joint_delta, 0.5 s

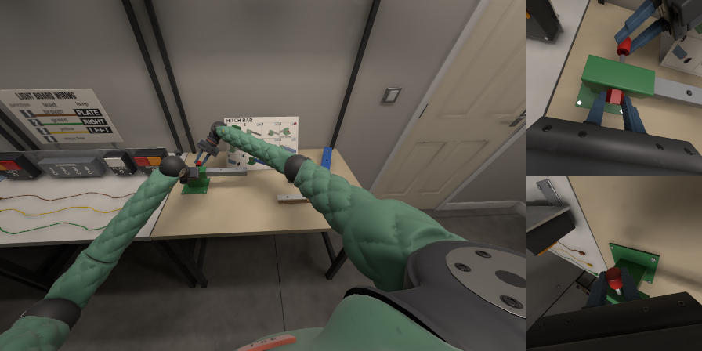R joints 65 16 -59 52 -77 84 36, 973 -8 96, -23 69 -68, -25 -72 -64, 24. L joints 42 24 -46 104 -151 81 32, 857 35 100, 57 -21 -79, -33 -94 1, 29. Torso joints 711. Camera 145 -33 677, 69 -29 -66, -39 -92 0

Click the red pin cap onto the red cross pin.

R490513499535499492518476 L503497500492499497499490
